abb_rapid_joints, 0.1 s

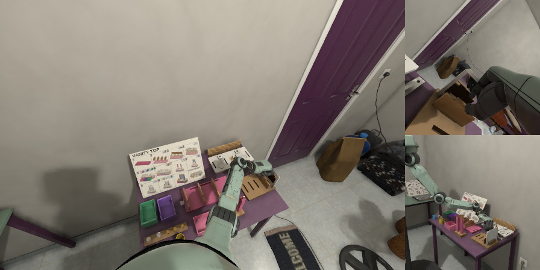R joints 46 30 53 -61 -59 67, 435 -607 110, -24 -37 -90, -3 -92 39, 7, tips 19 38 149, 21 75 150, 7 53 89, -13 49 80. Torso joints 730. Base. Head -23 43. Camera 105 -33 955, 67 -29 -69, -40 -92 0
MoveAbsJ [45.7,29.5,53.4,-60.8,-59.0,66.5], vmax, fine, tool0;
g_MoveTo 6.8;
Set_thumb [19.2,37.8,148.8];
Set_index [20.9,74.7,150.0];
Set_middle [7.4,52.8,89.2];
Set_ring [-13.3,48.7,79.5];
Set_torso [730.4];
Set_base [0.0,0.0,0.0];
Set_head [-23.4,43.5];

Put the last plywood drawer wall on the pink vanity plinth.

MoveAbsJ [45.5,30.8,48.1,-63.1,-57.2,70.9], vmax, fine, tool0;
g_MoveTo 7.0;
Set_thumb [19.3,37.5,148.9];
Set_index [20.7,74.5,150.2];
Set_middle [7.2,52.7,89.0];
Set_ring [-13.2,48.7,79.6];
Set_base [0.2,0.0,0.0];
Set_head [-23.4,43.6];
